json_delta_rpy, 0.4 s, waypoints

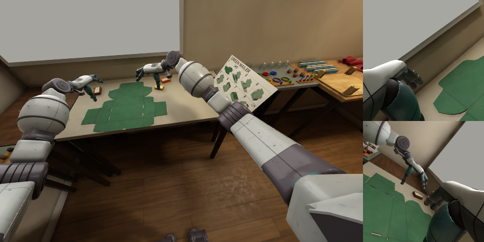R 914 80 160, 22 33 -92, 30 87 38, 119, tips 21 -14 152, 30 130 154, 6 130 155. L 986 449 100, 42 -9 -90, -87 25 -43, 119, tips 21 14 152, 30 -130 154, 6 -130 154. Base. Head -10 50. Camera 176 -14 617, 63 -11 -77, -17 -98 0

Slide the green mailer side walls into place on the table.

{"right": {"position": {"x": 22.3, "y": -0.9, "z": -64.0}, "rotation": {"roll": -0.3, "pitch": -0.3, "yaw": -0.2}, "thumb": {"thumb_x": 0.0, "thumb_y": -0.2, "thumb_z": -0.2}, "index": {"index_x": 0.0, "index_y": -0.4, "index_z": 0.1}, "middle": {"middle_x": 0.0, "middle_y": 0.1, "middle_z": 0.0}}, "left": {"position": {"x": -0.2, "y": -0.1, "z": 0.1}, "rotation": {"roll": -0.1, "pitch": 0.0, "yaw": 0.0}, "thumb": {"thumb_x": 0.0, "thumb_y": -0.1, "thumb_z": 0.0}, "index": {"index_x": 0.0, "index_y": 0.1, "index_z": 0.0}, "middle": {"middle_x": 0.0, "middle_y": 0.1, "middle_z": 0.0}}, "base": {"forward": -0.1, "left": -0.1, "turn_left": 0.0}}
